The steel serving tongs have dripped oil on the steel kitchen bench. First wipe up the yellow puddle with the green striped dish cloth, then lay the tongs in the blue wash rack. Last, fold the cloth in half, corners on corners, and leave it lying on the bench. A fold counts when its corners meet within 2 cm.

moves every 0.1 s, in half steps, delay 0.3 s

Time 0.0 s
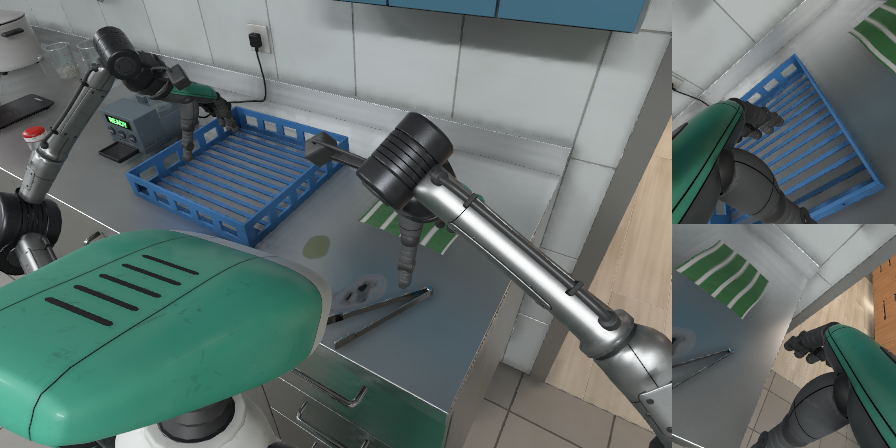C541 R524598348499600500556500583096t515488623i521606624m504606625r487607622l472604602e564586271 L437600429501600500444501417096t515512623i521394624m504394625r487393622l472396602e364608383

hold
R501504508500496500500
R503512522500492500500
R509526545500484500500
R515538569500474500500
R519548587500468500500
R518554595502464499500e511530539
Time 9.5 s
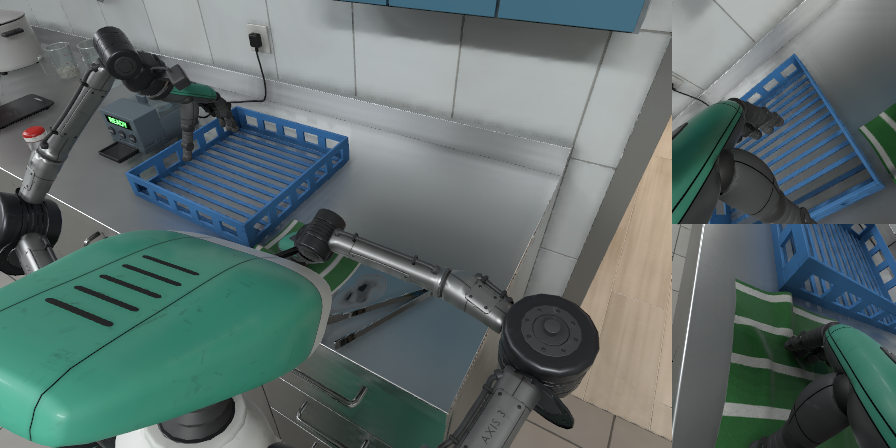C541 R473658392499600502452498588096t516491623i521606624m504606625r487607622l472604602e553610318 L437600429501600500444501417096t515512623i521394624m504394625r487393622l472396602e364608383

hold
hold
hold
hold
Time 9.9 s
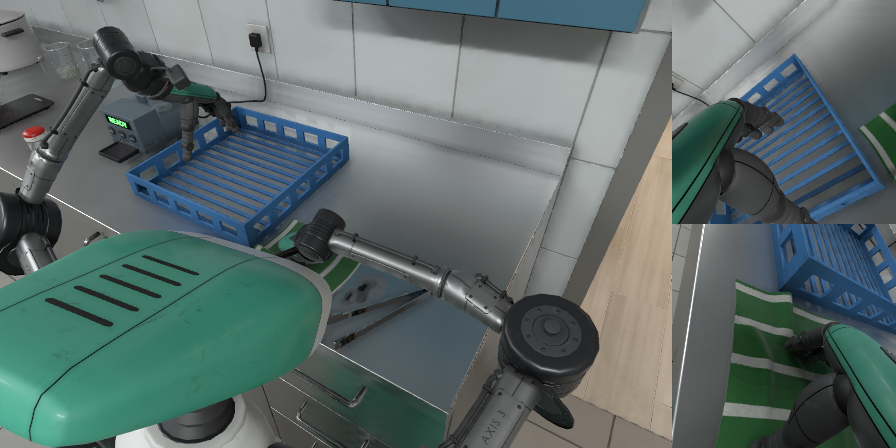C541 R473658392499600502452498588096t516491623i521606624m504606625r487607622l472604602e553610318 L437600429501600500444501417096t515512623i521394624m504394625r487393622l472396602e364608383

hold
hold
Rt501501501
Rm500497501
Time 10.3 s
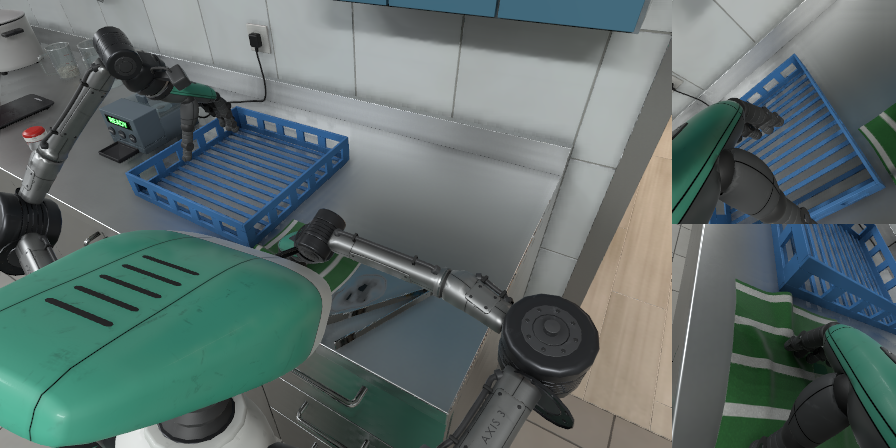C541 R473658392499600502452498588096t516491623i521606624m504606625r487607622l472604602e553610318 L437600429501600500444501417096t515512623i521394624m504394625r487393622l472396602e364608383

Rt501501500
hold
hold
hold
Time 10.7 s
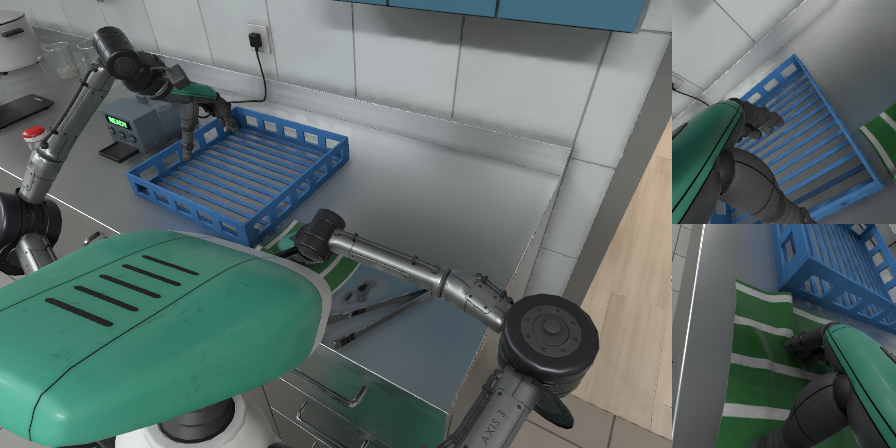C541 R473658392499600502452498588096t516491623i521606624m504606625r487607622l472604602e553610318 L437600429501600500444501417096t515512623i521394624m504394625r487393622l472396602e364608383

hold
hold
hold
Rm501497500
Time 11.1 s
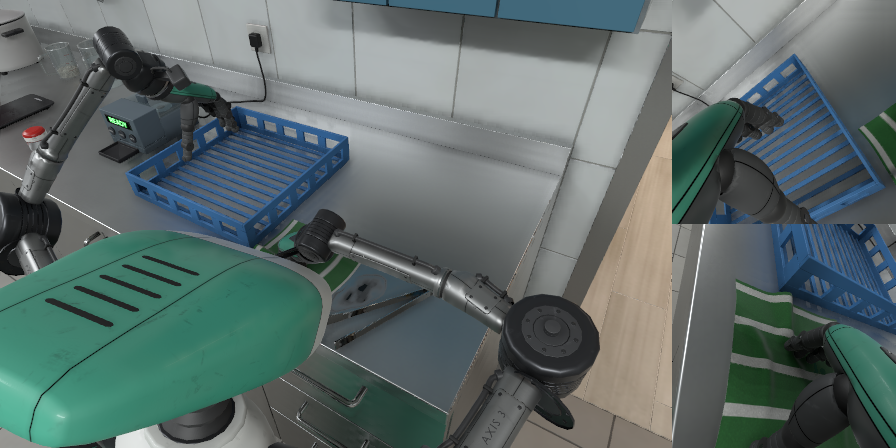C541 R473658392499600502452498588096t516491623i521606624m504606626r487607622l472604602e553610318 L437600429501600500444501417096t515512623i521394624m504394625r487393622l472396602e364608383

R504508499
R511506501
R521506506
R534506520
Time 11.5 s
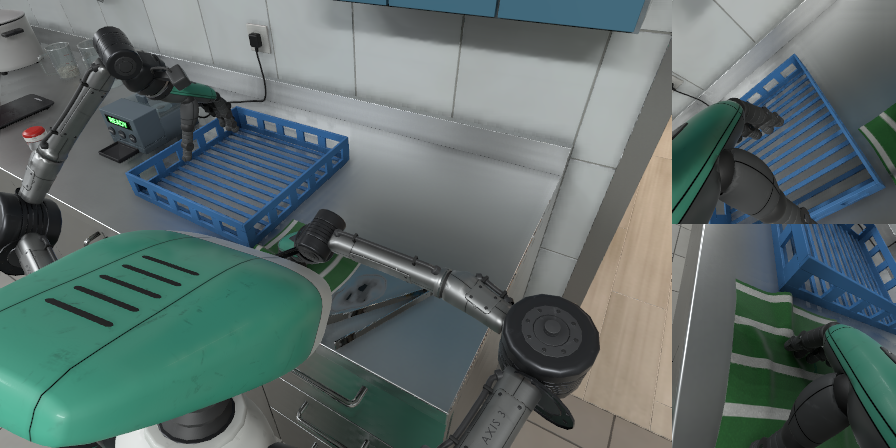C541 R473658392499600502452498588096t516491623i521606624m504606625r487607622l472604602e553610318 L437600429501600500444501417096t515512623i521394624m504394625r487393622l472396602e364608383

R544506538t499501500m499498501
R548506553
R547506562t498501500m498500501e493514511
R545506565e488512515
